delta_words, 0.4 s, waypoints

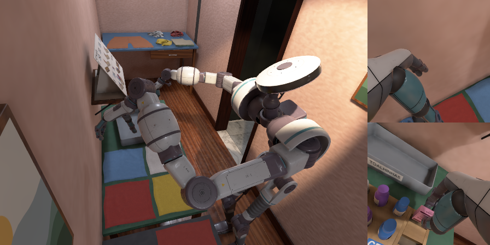R -180 1005 1533, 1 100 -1, -96 0 -29, 15, tips 22 38 153, 30 73 155, 5 74 154. L -247 664 745, 0 100 0, 96 0 28, 119, tips 22 14 152, 30 -130 154, 6 -130 154. Base. Camera 1110, 4 62 78, 100 -7 0

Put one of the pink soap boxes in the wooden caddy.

R down 11 tipaway 0 close 15t502515496i500489497m500496498 L right 0 B500500500
